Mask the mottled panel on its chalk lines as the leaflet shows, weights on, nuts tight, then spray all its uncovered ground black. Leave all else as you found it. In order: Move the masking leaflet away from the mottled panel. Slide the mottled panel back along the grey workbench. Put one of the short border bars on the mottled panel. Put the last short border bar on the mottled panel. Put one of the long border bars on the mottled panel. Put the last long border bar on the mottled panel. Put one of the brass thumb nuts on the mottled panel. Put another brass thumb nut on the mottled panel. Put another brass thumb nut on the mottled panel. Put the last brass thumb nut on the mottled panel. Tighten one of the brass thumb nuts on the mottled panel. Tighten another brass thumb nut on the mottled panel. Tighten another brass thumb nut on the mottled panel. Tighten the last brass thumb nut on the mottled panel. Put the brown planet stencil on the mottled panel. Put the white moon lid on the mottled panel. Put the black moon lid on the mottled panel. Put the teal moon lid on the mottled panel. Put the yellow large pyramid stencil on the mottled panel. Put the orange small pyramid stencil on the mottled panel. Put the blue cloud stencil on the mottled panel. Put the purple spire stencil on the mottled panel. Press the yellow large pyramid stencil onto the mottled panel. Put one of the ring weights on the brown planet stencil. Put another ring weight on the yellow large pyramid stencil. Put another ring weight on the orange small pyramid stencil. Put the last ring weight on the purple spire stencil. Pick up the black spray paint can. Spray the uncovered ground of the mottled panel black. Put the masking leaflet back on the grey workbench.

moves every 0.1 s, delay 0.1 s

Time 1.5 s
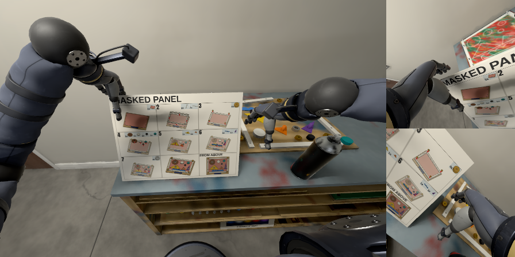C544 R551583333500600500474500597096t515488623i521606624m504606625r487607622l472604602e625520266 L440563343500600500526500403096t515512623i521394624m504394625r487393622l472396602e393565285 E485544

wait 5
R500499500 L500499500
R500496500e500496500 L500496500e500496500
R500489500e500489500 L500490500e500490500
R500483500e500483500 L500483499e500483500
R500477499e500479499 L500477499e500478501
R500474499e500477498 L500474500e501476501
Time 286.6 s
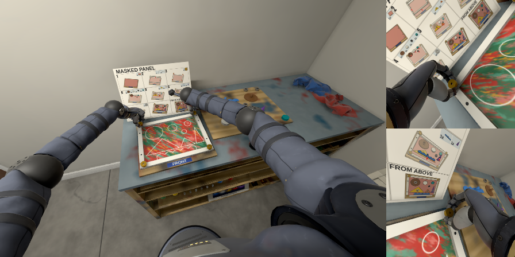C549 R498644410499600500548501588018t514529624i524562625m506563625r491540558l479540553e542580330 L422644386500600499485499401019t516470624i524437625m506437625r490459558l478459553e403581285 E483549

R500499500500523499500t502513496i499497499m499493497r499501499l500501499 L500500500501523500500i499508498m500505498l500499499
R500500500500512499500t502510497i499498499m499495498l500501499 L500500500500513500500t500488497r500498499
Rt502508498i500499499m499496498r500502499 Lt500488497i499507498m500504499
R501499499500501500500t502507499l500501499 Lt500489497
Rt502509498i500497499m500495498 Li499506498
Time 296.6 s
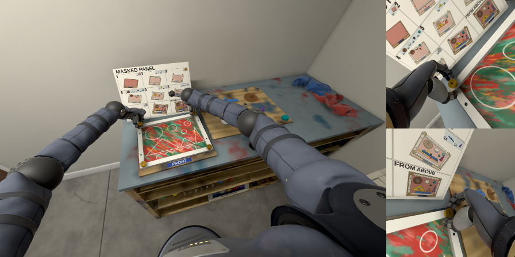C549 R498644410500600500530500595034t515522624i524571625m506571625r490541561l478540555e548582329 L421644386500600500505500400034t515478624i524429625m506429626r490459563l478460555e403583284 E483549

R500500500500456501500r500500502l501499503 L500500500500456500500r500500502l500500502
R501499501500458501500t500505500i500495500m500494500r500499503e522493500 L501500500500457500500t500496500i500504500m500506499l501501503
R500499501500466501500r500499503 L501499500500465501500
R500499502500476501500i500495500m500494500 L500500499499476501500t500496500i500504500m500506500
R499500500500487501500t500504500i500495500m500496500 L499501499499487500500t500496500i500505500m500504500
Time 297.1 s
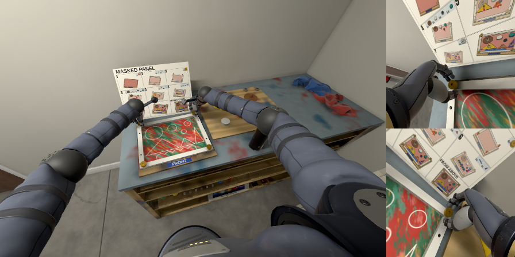C549 R498644409501600500456501590027t515526624i523568625m506567626r490540565l479539559e561580329 L421643386500600501572501430028t515475624i524432625m506433625r490460566l479461559e417583291 E483549

Rt500504500
Rt501503499i500498499m500498499 Lt500499500i500500499m500501500
R500499500500504500500t501510497i499496498m500494497r500500498l500501498 L500500500500504500500t501491498i499502499m500504498r500500498l500499498
R500499500500512500500t502513496i499494498m500493497r500500497l501500497 L500500500500512500500t501486496i499504498m500506497r500500497l501500497
R499499500500522500500t502513496m500493497l501500497 L500500500500523500500t501489497i500504499m500505498l501500497
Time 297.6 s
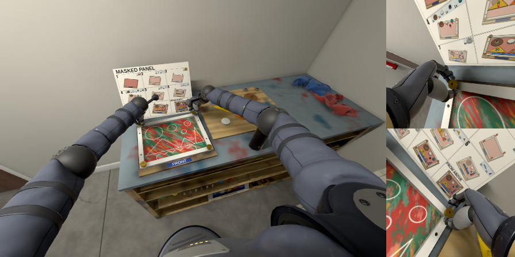C549 R498644409500600500448500586021t515528624i523564625m506564625r490540566l479539559e562580329 L422644386500600500578500437022t515473624i523435624m506437625r490460566l479461559e420582292 E483549

R499499500500534500500t502514496i499494498m500492497r500500497l501501498e488506499 L499499500500535500500t501487496i500505499m500506498r500500497l501500497e466502486
R499499500500543500500t502515496i499493498r500500497l501500498 L499499500500543500500t501484496i499507499m500507498r500500497
R499499500500546500500t502517495i499492498m499491496l500500498 L500500500500546500500t501481494i499509498m500509497l500500498
R499499500500545499500t502518494r500500497l500500498 L500500500500545499500t501479493i499510497r500500497l500500498e481495492
R499499500500540499500l500500498 L500500500500540499500m499509496l500499498
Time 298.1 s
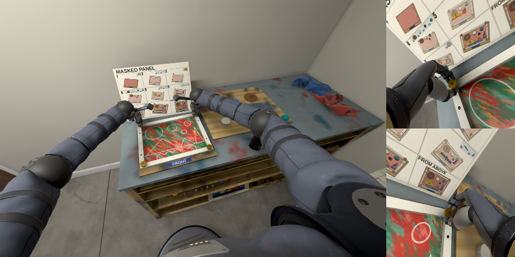C549 R498644409499600499510501599019t515529624i523563625m506563625r490540561l479539555e554583329 L422644386499600499524500403018t516471624i523436625m506438625r490460561l479461555e406584285 E483549

R500499501500535499500t503516495i499493498m500492497r500501497l500501498 L500500500500535499500i498511497m499510496r500499497l500499498
R500499501500532499500i499494498l500501498 L501499500501531499500t500482494i498510497l500499498e505496505
R500499501500528499500t503515495m500493497 L500499500501527499500t500484495i498509497m500508497r500499498
R500498500500520499500t503515496r500501499l500501499 L500499500500520500500t500485496i499508498r500499498l500499499
R500499499500509500500i499496499l500501499 L500499500500510500500t499486496m500506498
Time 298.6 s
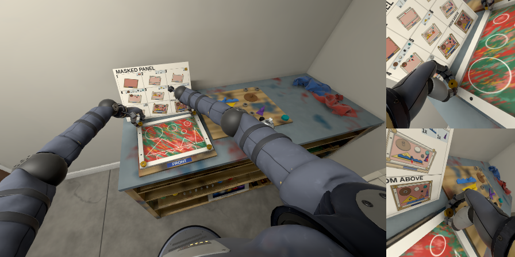C549 R498644410500600499568501573019t514528624i523562625m506562625r490541557l478541552e528579327 L422644386500600500461500408018t516470624i523436625m506438625r490459557l478459552e406581287 E483549

Lt499487497i499507498r500499499l500499499
R501499500500500500500r499501499 Lt499488497m500505498r499498499
R500499500 L500500499t499489497i499506498
Lt499490497
Li500505498m500505498
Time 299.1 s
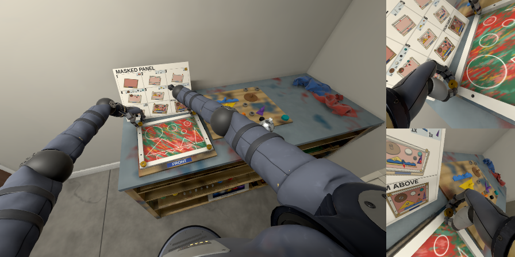C549 R498644410500600500574500567019t514529624i523563625m506563625r490542556l478542551e522577326 L422644386500600500453500412019t515471624i523436625m506438625r490457556l478458551e408581288 E483549

Lt499491498i500505499
Rt502510498i500496499m500496499r500501500 Lt499494498i500504499m500503499
Rt501503500i500499500m500499500r500501500 Lt500498500i499501500m500501500
R500499500500499500500t500499500i500501500m500501500r500499500 L500500500500499500500t500501500i499499500m500499500
Rt500498500i500502500m500502500r500499500 Lt500502500i499498500m500498500
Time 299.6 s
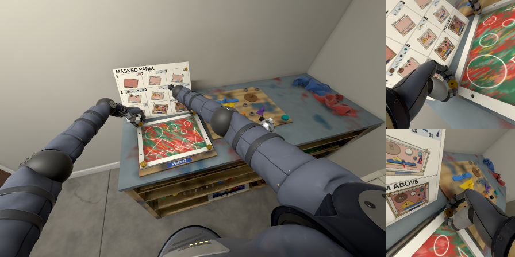C549 R498644410500600500574500567020t514528624i523563625m506563625r490543556l478542551e522577326 L422644386500600500453500412020t515471624i524436625m506437625r489457556l478458551e408581288 E483549

R500500500500498500500t500497500i500504500m500503500 L500500500500498500500t500503500i500497500m500497500
R500500500500490500500t500496500i500505500m500505500 L500500500500490500500t500504500i500496500m500495500
R501500500500481500500t501497500i500505500m500506500r500498503l500499501 L500500499500481500500t500504500i501496500m500493500r500501502l500501501
R502500499500473500500t501498500r500499506l501498505 L502500499500474500500i501497500r500502506l501502505e488505491
R501500499500469500500t501499500l500499504e546507504 L502499500500469500500i500498500r500502504l501503505e495507494
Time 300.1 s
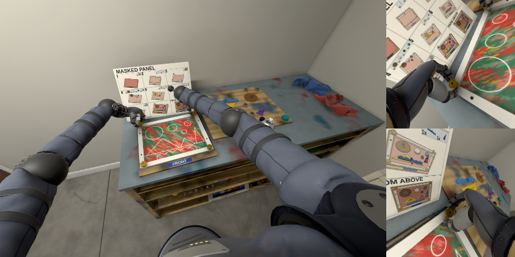C549 R498644410500600500563500578030t514524624i523569625m506569625r490541557l478541551e533580328 L422644386500600500468500405030t515476624i523431625m506432625r489457556l478458551e405581286 E483549

R500500499500466500500i500501500r500500503l500499503 L501499500500466500500r500502506l501501506
R500500500499462500500r500500502l501498503 L500499500500462500500i500499500r500501505
R500500500499459501500r500500502 L500500500500459500500r500501505
R501500500500457501500r500500502l501499502e532497499 L500500501500456500500r500500502l500500502
R501500500500457501500t500505500i500496500m500495500r500500503l500501502 L501500501500456500500t500495500i500504500m501505500r500500501
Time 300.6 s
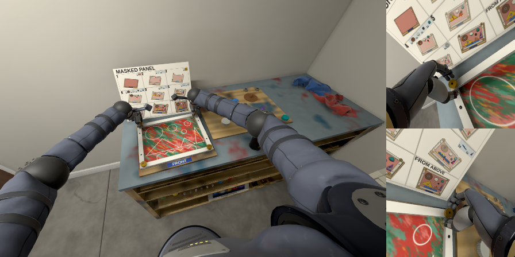C549 R498644410501600499500501600033t515523624i523571625m506571625r490540563l479538557e555583329 L422644386500600500533500406034t515477624i524429625m506429625r490460565l479461558e406584286 E483549

R501499501500465501500l500501502e514493501 L501499500500464501500
R500499501500475501500i500496500m500495500 L500500499499475501500i500505500m500505500
R499499501500486501500t500504500i500496500m500495500 L499500499499486500500t500496500i500505500m500505500
Rt500504500i500496500 L499500500500495500500t500501500i500499500m500501500
Rt500503499i500499500m500499499 Lt501492498i499503499m500504498r500500499l501500499
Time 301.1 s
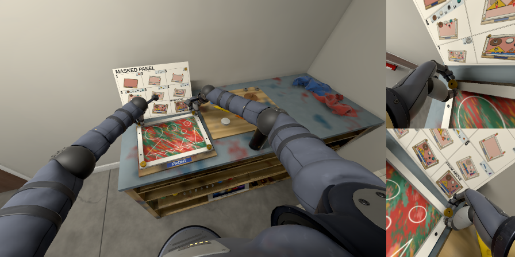C549 R498644409500600500447500585023t515527624i523566625m506565626r490540566l479539559e561580329 L422643386500600500579500439023t515473624i524434625m506435626r490460566l478461559e421582292 E483549

R500500500500503500500t501514496i500496498m500494497r500500498l500500498 L500500500500503500500t502482494i499508497m499508496r500500497l501500497
R500500500500512500500t502522492i499491497m500490495r500500497l501500497 L500500500500512500500t503474491i499512496m499511495
R499500500500521500500 L499499500500521500500t503474491i499512497m499511496r500500497l501500497
R499499500500532500500t502522492i498490497m500488495r500500497l501501497 L499499500500532500500m500511496r500500497l501499498
R499499500500540500500t502521493r500500497 L499500500500541500500t501476491i498511497l501499498e466500485
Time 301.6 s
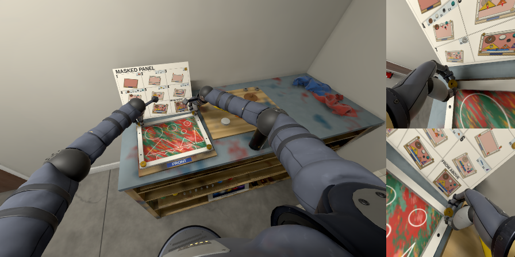C549 R498644409500600500461500592018t515530624i524564625m506564625r490540564l479539557e561581329 L422644386500600500568500427017t516469624i524436624m505438624r490460563l479461556e415584290 E483549

R499499501500545500500l500500498 L499500500500545500500t500479492i498509497m501509496r500500497l500500498
R499499501500546499500t503520494i499491498m499489496r500500497l500500498e460497502 L500500500500545499500t500482494i498508497m500507497l500500498
R500499500500541499500t503519494i499493498m499490496l500500498 L500500500500541499500t499485495i498507498m500506498r500499497l500500498
R500499500500537499500t503518494r500501497l500501498 L500500500500537500500t499487496i499507498m500506498l500499498e498494501
R500499501500533499500t503516495i499495498m499492497l500501498 L500500500501533500500t499488496i499506498r500499498
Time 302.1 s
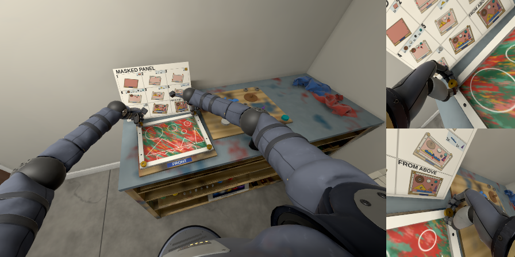C549 R498644410500600500538501593018t514530624i524563625m506564625r490540559l479540553e546581330 L422644386500600499496499400018t516469624i524436625m506437625r490460559l479460553e404583284 E483549

R500499501500528499500t503514496r500501498 L500499501501528499500r500499498l500499499
R500499500500521500500i499496499r500501498l500501499 L500499500500521499500r500499499l500499499
R500499500500511500500l500501499 L500499500500511500500t498489497i499505499m500505498r500499499
Rt503515495r500501499 Lt498491498m500504498r500498499
hold
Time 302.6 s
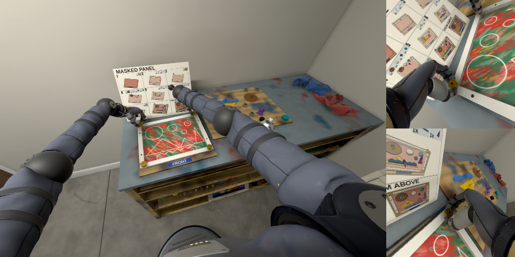C549 R498644410499600499574501567019t514530624i523563625m505564625r490541556l478541551e524577326 L422644386501600500454500411018t516470624i524436625m506437625r490458556l478458551e408581288 E483549

hold
Rt503515496i499494498r499501500 L500500500
Rt503513497i499495499m500494498 Lt499492498i499504499m500503499
Rt501505499i500498499m500497499r500501500 Lt500497500i500501500m500501500
Rt500499500i500501500m500501500r501499500 Lt500501500i500499500m500499500
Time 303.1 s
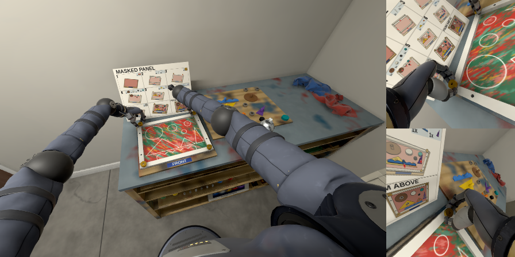C549 R498644410500600500574501567019t515530624i523563625m505564625r490542556l478542551e523577326 L422644386500600500454500411019t515470624i524436625m506437625r490457556l478458551e408581288 E483549

Rt500498500i500502500m500502500 Lt500502500i500498500m500498500
R500499500500499500500t500497500i500504500m500503500 L500500500500499500500t500503500i500497500m500497500
R500500500500492500500t500497500i500505500m500504500 L500500500500492500500t500504500i500496500m500496500
R501501500500482500500t500496500m500505500r500498502l500499501 L500500500500482500500t500505500i500496500m500495500r500501502l500501501
R502501499500474500500i500503500m501504500r499499506l501498505 L501500499500474500500m500496500r500502506l501502505
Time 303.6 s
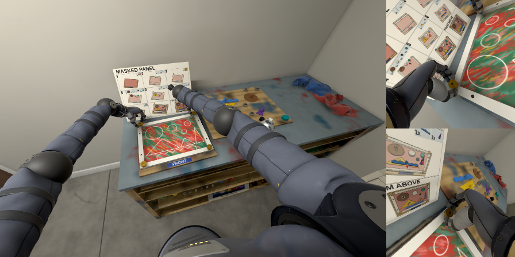C549 R498643410500600500570500571026t514526624i523568625m505567625r491542556l478542551e527578327 L422644386500600500458500409026t515474624i524432625m506433625r490457556l478458551e407582287 E483549

R501500499500469500500t501498500r499500505l500499504 L501499499500469500500i500498500r500502504l500502504e491505493
R500500499500465500500r500500504l500499503e545503503 L501500500500465500500m501498500r500503504l501502504
R500500500500462500500r500500502l500500502 L501500500500462500500r500502503l501502503
R500500500499459501500t500499500r500500502 L501500500500459500500r500501503
R501500500499457501500r500500502l500500502 L500500501500456500500r500500502l500500502
